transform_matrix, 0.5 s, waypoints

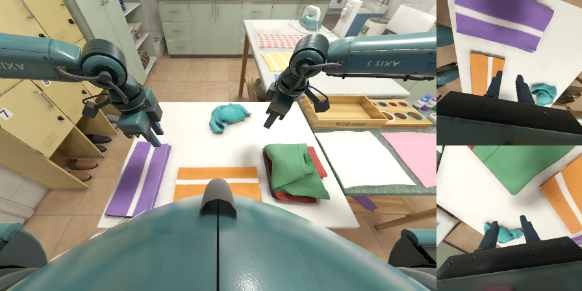R 483 -167 995, 23 5 -97, -85 49 -17, 46. L 397 168 1003, 10 -10 -99, 100 0 10, 30. Base. Head 0 52. Camera 105 0 1335, 62 0 -78, 0 -100 0
right matrix: -0.470 -0.853 0.227 0.483 -0.868 0.493 0.055 -0.167 -0.158 -0.172 -0.972 0.995; gripper: 0.046
left matrix: 0.011 0.995 0.098 0.397 0.995 -0.001 -0.099 0.168 -0.099 0.098 -0.990 1.003; gripper: 0.030
base: 0.000 0.000 0.000
head: -0.001 0.901

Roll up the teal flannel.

right matrix: -0.840 -0.427 0.336 0.566 -0.472 0.880 -0.061 -0.162 -0.270 -0.209 -0.940 0.973
